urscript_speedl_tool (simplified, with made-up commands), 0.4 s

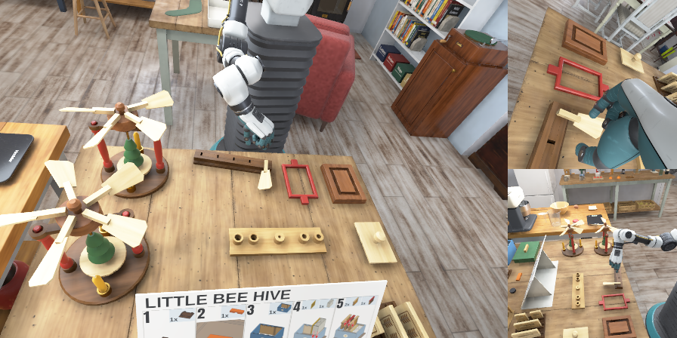R 108 586 632, 1 100 0, 97 -1 -25, 24, tips 15 20 124, 15 74 125, 6 44 74, -10 40 66, -22 39 60. Base. Camera 714, 12 74 66, 99 -17 0

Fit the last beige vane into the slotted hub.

speedl(in_tool([0.049, 0.088, 0.110, 0.02, -0.01, -0.40]), a=5)
rq_move(193)
set_thumb([0.000, 0.000, 0.000])
set_index([0.000, 0.000, 0.000])
set_middle([0.000, 0.000, 0.000])
set_ring([0.000, 0.000, 0.000])
set_little([0.000, 0.000, 0.000])
set_base([0.000, 0.000, 0.000])
